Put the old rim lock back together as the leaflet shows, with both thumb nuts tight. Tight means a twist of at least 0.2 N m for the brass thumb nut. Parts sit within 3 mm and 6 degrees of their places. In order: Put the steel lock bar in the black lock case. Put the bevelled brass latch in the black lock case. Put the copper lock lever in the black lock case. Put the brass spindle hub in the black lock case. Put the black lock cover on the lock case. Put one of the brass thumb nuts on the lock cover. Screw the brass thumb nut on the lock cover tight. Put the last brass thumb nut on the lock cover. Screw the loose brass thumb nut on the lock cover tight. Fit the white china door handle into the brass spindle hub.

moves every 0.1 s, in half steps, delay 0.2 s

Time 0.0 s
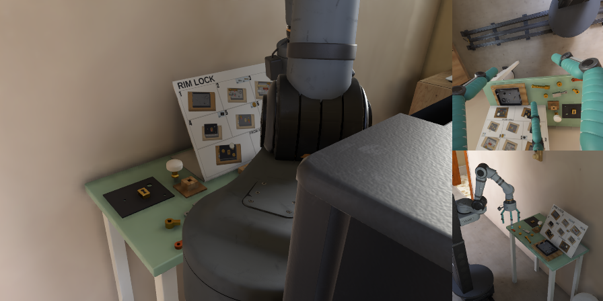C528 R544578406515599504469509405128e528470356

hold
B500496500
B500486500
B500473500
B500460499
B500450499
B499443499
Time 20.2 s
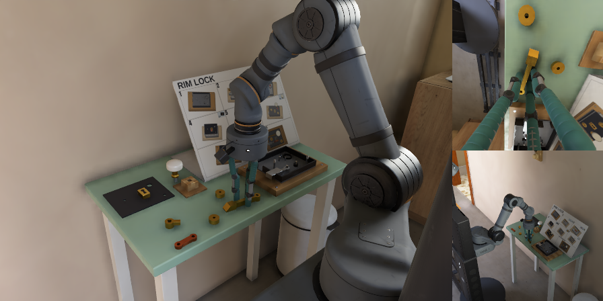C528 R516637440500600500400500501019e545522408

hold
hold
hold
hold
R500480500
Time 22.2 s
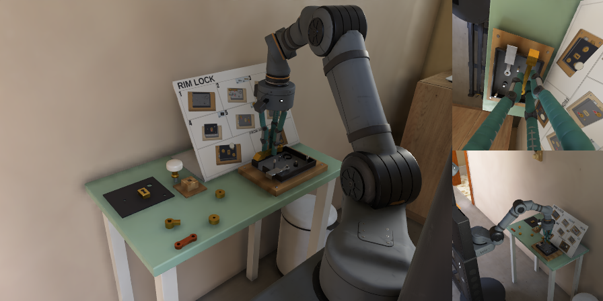C528 R537622480499600500401499485017e555528425

R500506500
R500504500
hold
hold
hold
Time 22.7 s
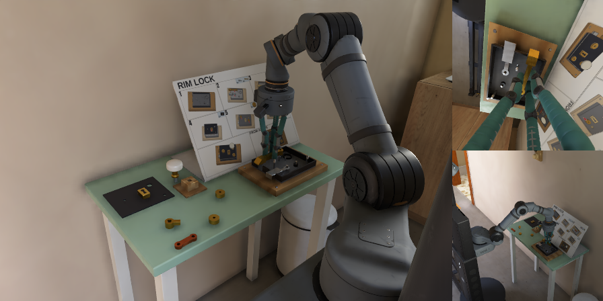C528 R538626481500600500401500485017e555532428

R498500498500498500500
R498504498
R500506498
R500508500
R500508500
R500510500
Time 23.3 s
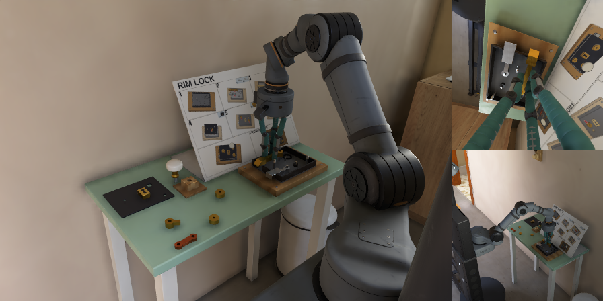C528 R538627481500600500401500484017e555532428

R500510500
R500508500
R500508500
R500508498
R500508500
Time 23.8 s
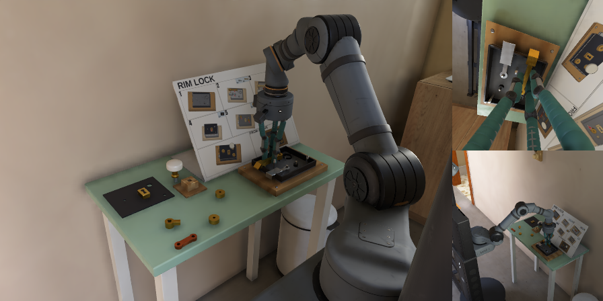C528 R538629481500600500401500484017e554533429

R500508500
R500506500
hold
hold
R500502500500500500510
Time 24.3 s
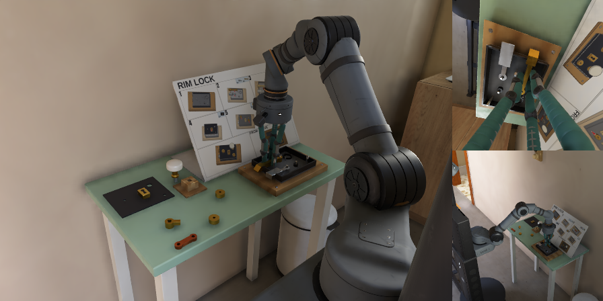C528 R537631481500600500401500484017e554534429

R500502500500500500507
hold
hold
R502488500
R502468500
R494442494502500500516
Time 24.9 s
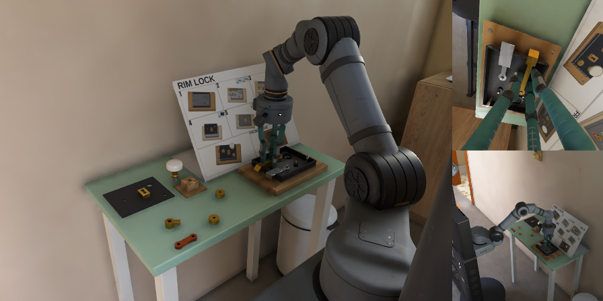C528 R537632481500600500401500484024e554534429

R485420479502500502500
R473426454506500506500
R456456429511498511500
R447482414513498515500
R444494410513500515500
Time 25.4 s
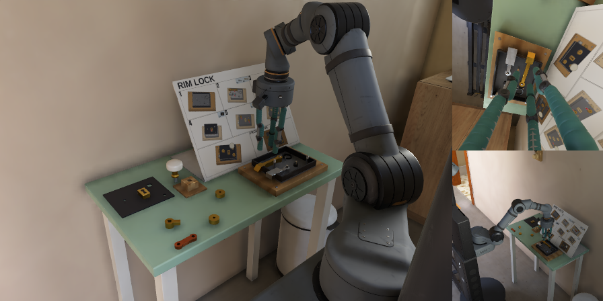C528 R534616476497600503401498484040e556525420

R442498408513500515500
R442498406511500515500
R442500402509500515500
R436502400505498514500
R432504397499498512500
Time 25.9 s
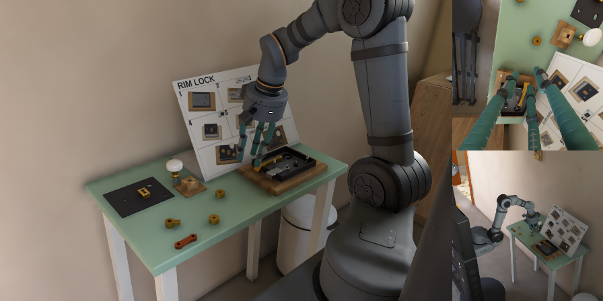C528 R519613451484597517402487482040e561514396

R432508396493498510500
R432510396489496509500
R432510396487496509500
R432514397486496507500
R432520397486496507500
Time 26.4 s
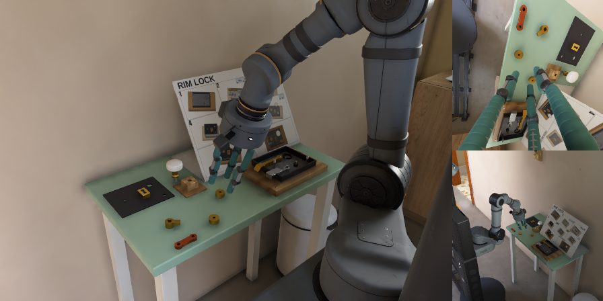C528 R501615423473595518405477480040e562511384

R443536418488498501500e447508509
R461556455491498489500e423516517
R477558485491498479500
R478542499490500473500
R480526505492500471500
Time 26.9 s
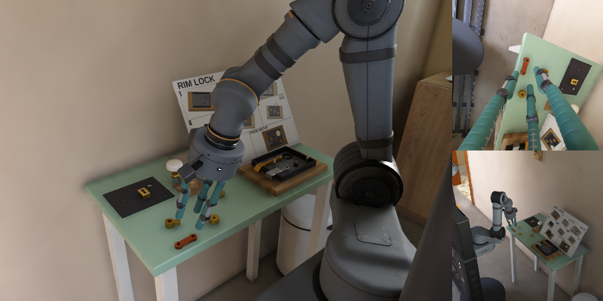C528 R486623401472596508405474481040e549513385

R484520505494500474500
R486516503495500480500
R492510503497500486500
R498506502
R498502502500500498500
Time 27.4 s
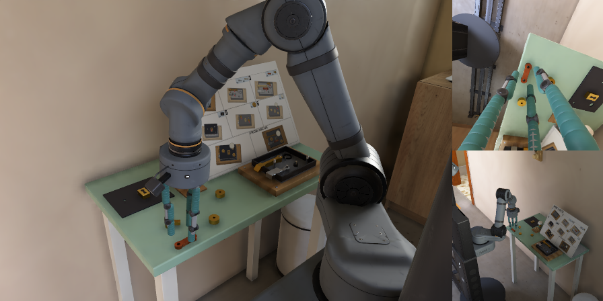C528 R480631401496600501402497482040e527519390

hold
hold
hold
hold
R504514504
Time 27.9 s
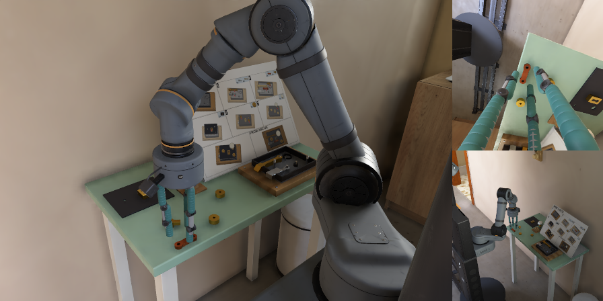C528 R480632402500600500402500482040e524520391

R506528506
R504528506
R500522502
R498512500
hold
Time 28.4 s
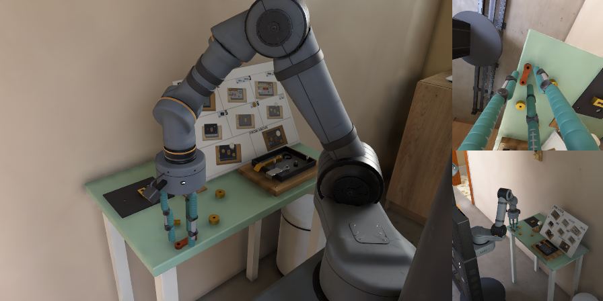C528 R481636403500600500402500482040e522521392

R500500500
R500500500500500500474
hold
hold
hold
hold
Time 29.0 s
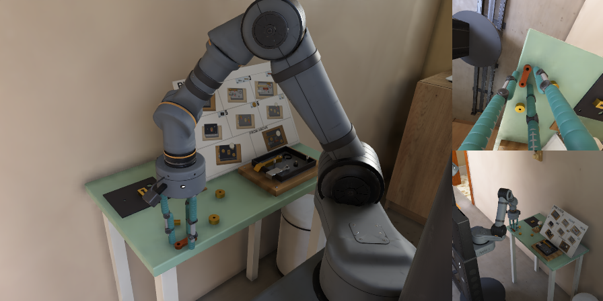C528 R481638403500600500402500482036e521522392

hold
hold
hold
hold
hold
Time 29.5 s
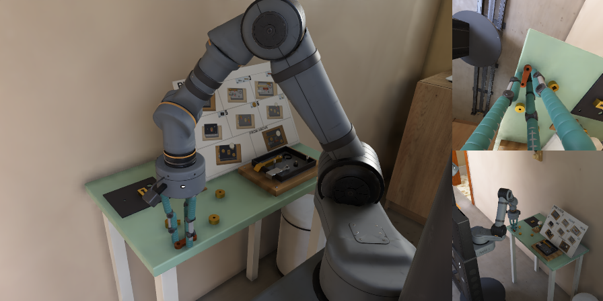C528 R481638403500600500402500482024e521522392

R500478500
R502454502
R510430507502500500500
R521414519504500502500
R543424543510500507500
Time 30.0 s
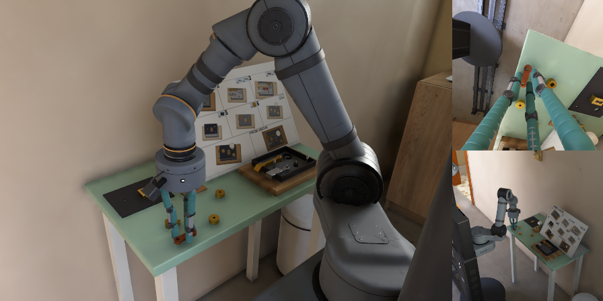C528 R481633403500600500402500482024e524520391

R566450564515500509500
R579476575517502511500
R581490581519502513500
R583496583521500513500
R585498584519500511500
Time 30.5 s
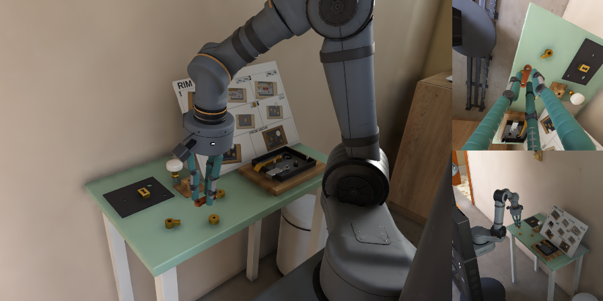C528 R494616416492599510402494482024e547513388

R585500584513502509500
R583500585508502504500
R581502585500502498500
R577504583494500494500
R575506581489500489500
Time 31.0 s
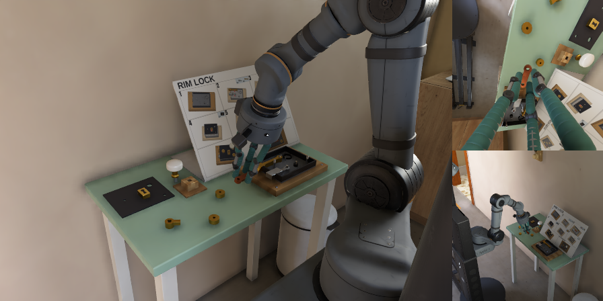C528 R517616439482595524403486481024e564512387

R571506579485500487500
R569508577485500485500
R569510577487500485500
R567512574487500485500
R562516568487500487500e499546580
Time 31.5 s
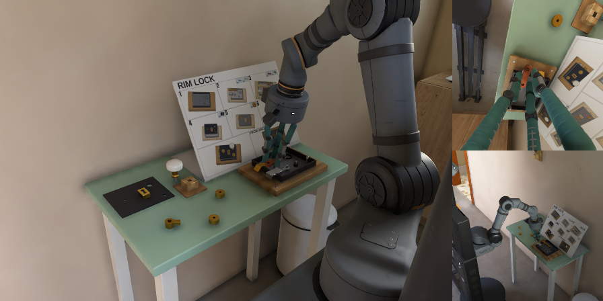C528 R538618461490599511402492483024e565517404

R543528551491500491500
R526534530496500494500
R509526513500500496500
R502514504
R500506500
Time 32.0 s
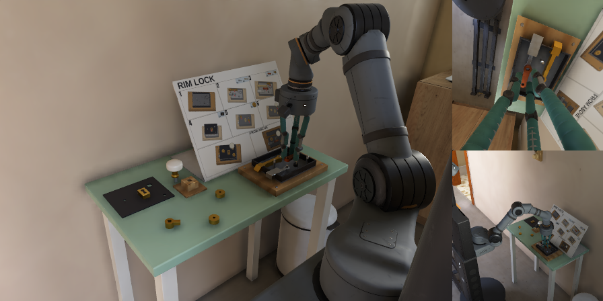C528 R552624476499600500401499483024e564528423

R500502500
hold
R498500498
hold
R500500500
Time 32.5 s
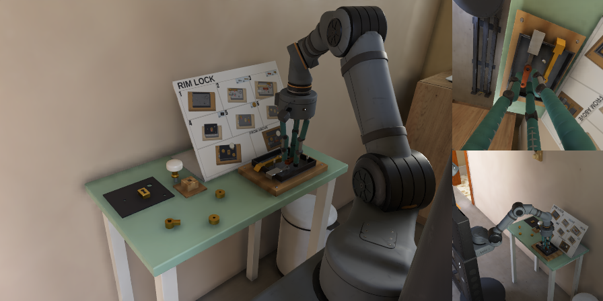C528 R552626477500600500401500483024e564529424

hold
hold
hold
R500502498
R500506498500502500500
R500508498
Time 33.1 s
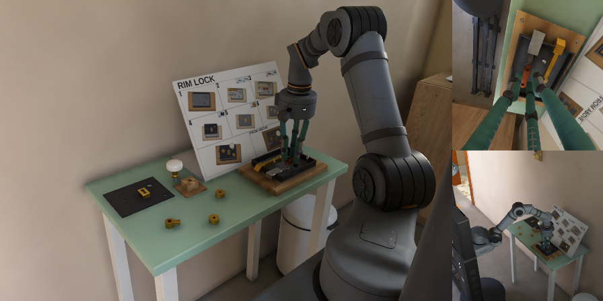C528 R552626477500600500401500483024e564529424

R500508500
R500508500
R500508500
R500508500
R500508500
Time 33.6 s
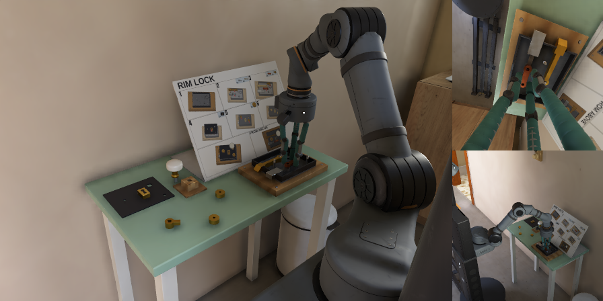C528 R552629476500600500401500484024e564529424

R500506500
hold
hold
R500502500500500500510
hold
R500500500
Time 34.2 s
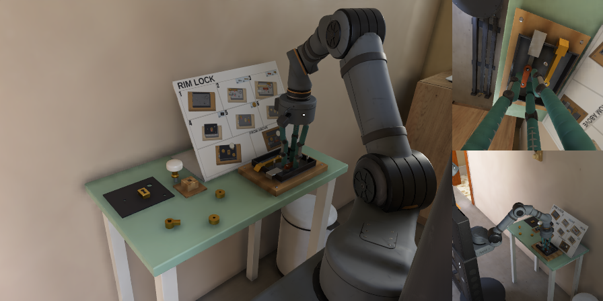C528 R552630476500600500401500484024e564530425

hold
R500488500
R500468500
R498454494504500502507
R495450480514498505500
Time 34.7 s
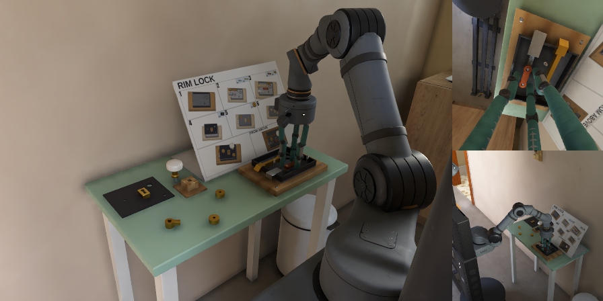C528 R552629476500600500401500484034e564529424

R494462468522498505500
R491480459524498506500
R481494455522496507500
R467498448519494509500
R450500439515494511500
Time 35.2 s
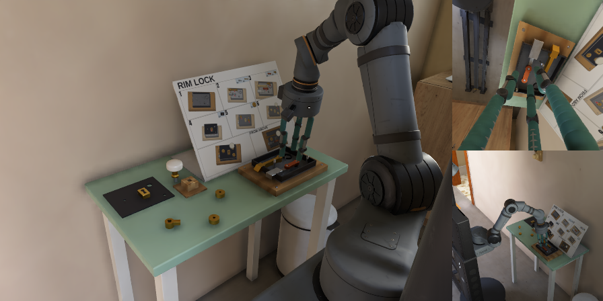C528 R551619470496599515401499483041e568519408

R430502429509492511500
R416504427503490508500
R407504426497488508500
R401506426494488508500
R400506428492488507500
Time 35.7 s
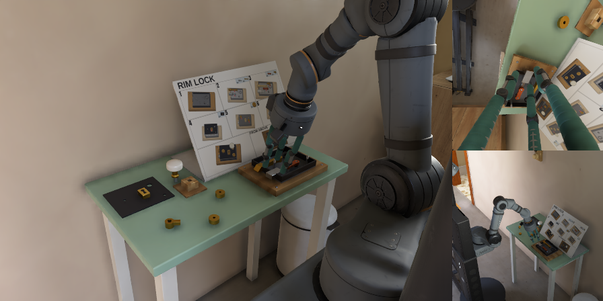C528 R535619453486595528403493476041e569513391

R398506427492488507500
R399506425492488507500e468504500
R399506425493486510500
R401504426493486510500
R398506427493488510500
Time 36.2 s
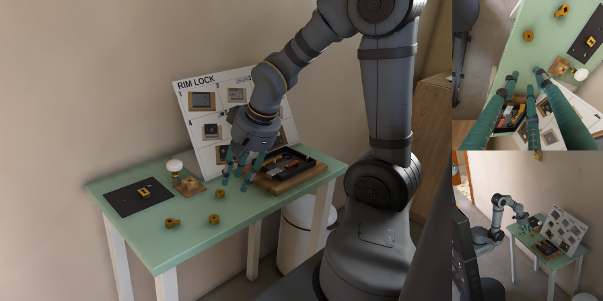C528 R508620433478595521407485466041e560513389

R396508427493488510500
R414512440492490503500
R438520462491494491500
R459528485489496479500
R472530500490498473500
